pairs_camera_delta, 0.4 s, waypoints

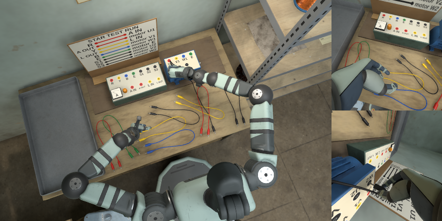R 32 -226 1345, -23 -62 74, -95 32 -3, 2, tips 13 28 104, 13 49 106, 6 38 53, -8 36 47. L -94 79 1274, 74 -2 67, 66 22 -72, 17, tips 12 -19 105, 13 -60 105, 6 -37 63, -9 -34 56. Base. Camera 2268, 0 -24 -97

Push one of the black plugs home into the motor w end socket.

R: position x=+0 y=+2 z=+4 rotation rx=-0.6 ry=+0.6 rz=-0.2 grip=-2 thumb thumb_x=+2 thumb_y=+11 thumb_z=-3 index index_x=+2 index_y=-11 index_z=-4 ring ring_x=+0 ring_y=+0 ring_z=+1 | L: position x=+1 y=+0 z=+0 grip=+1 thumb thumb_x=+0 thumb_y=+0 thumb_z=+0 index index_x=+0 index_y=-1 index_z=+0 middle middle_x=+0 middle_y=-1 middle_z=+0 ring ring_x=+1 ring_y=+0 ring_z=-1 | base forward=+0 left=+0 turn_left=+0.0
